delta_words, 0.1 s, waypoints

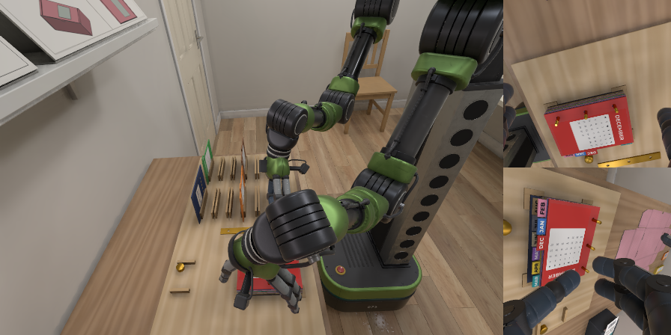R 28 487 432, -7 73 -68, 28 -64 -71, 12, tips 0 -15 145, 12 13 146, -12 14 147. L -22 489 242, 0 100 2, -94 0 35, 126, tips 0 75 145, 12 -74 147, -12 -74 147. Base. Camera 1452, -4 62 79, 100 7 0

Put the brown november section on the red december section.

R left 30 up 10 away 130 tipaway 6 ccw 22 tipleft 10 close 1t500500500i500500500m500499500 L right 0 tipaway 0 B500500500
